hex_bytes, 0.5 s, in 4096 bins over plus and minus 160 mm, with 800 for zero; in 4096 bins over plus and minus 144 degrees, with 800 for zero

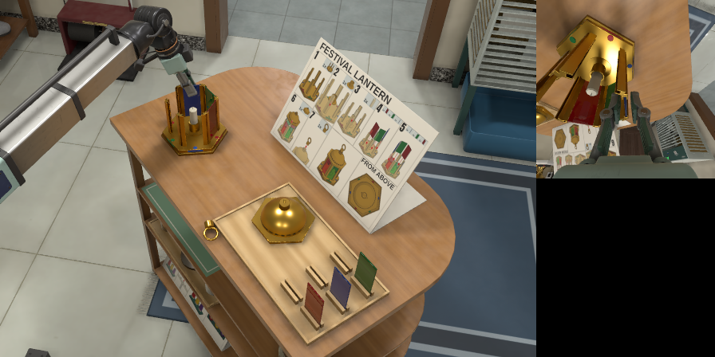R -181 1087 1282, 33 94 4, -11 0 99, 16. Camera 2028, 2 75 66, 100 -2 0

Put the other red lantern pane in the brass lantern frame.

5C057343D816809844D54
